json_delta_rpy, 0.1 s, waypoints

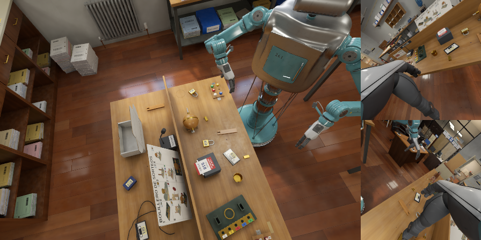R 394 -200 347, 1 0 -100, 47 88 1, 96, tips 15 -12 123, 21 106 124, 4 106 125. L 402 300 241, 0 0 -100, -100 9 0, 96, tips 15 12 123, 21 -106 124, 4 -106 125. Base. Camera 1062 101 1311, -30 -35 -89, -62 78 -10

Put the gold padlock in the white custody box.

{"right": {"position": {"x": -0.7, "y": -0.2, "z": 0.1}, "rotation": {"roll": -0.1, "pitch": 0.0, "yaw": 0.0}}, "left": {"position": {"x": -0.2, "y": 0.5, "z": -0.1}, "rotation": {"roll": -0.1, "pitch": 0.0, "yaw": 0.9}}, "base": {"forward": 68.6, "left": 61.0, "turn_left": -5.8}}
